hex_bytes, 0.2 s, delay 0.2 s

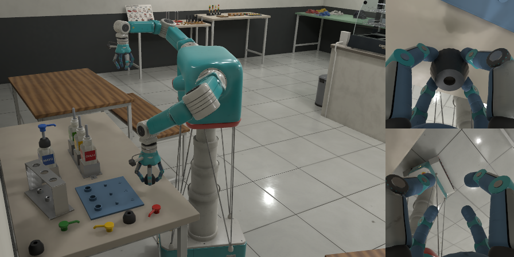R -371 528 2106, 1 100 0, 87 -1 49, 49, tips 0 -31 123, 31 0 123, 0 31 123, -31 0 123. L -150 773 1303, 0 100 -1, -100 0 -9, 38, tips 0 26 123, 27 0 123, 0 -25 123, -25 0 123. Base. Camera 825, 1 39 92, 100 -2 0

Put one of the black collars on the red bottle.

8008008008008008009CD8008008008008008008008008008008008006939576938058044FED20800800800800800800800800800800800800800800800
